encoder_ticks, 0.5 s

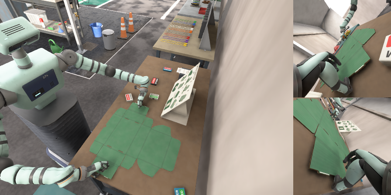R joints 49 42 -39 74 102 -41 -48, 634 -152 812, 37 19 -91, 39 86 34, 27, tips 13 11 92, 13 65 91, 5 36 62. L joints 42 45 -8 50 135 -95 -65, 576 344 815, 21 -36 -91, -24 88 -41, 26, tips 13 -12 91, 13 -65 91, 5 -36 62. Torso joints 218. Base. Camera 942 -302 1695, -31 62 -72, 88 48 4
2608,2525,1600,2885,3204,1576,1507,27,13,11,92,13,65,91,5,36,62,2527,2564,1952,2613,3586,964,1303,26,13,-12,91,13,-65,91,5,-36,62,218,0,0,2048

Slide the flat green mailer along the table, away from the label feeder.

2576,2511,1644,2885,3255,1593,1437,23,16,15,90,13,65,91,5,36,62,2536,2545,1983,2556,3653,921,1277,25,14,-14,90,13,-65,91,5,-36,62,218,0,0,2048
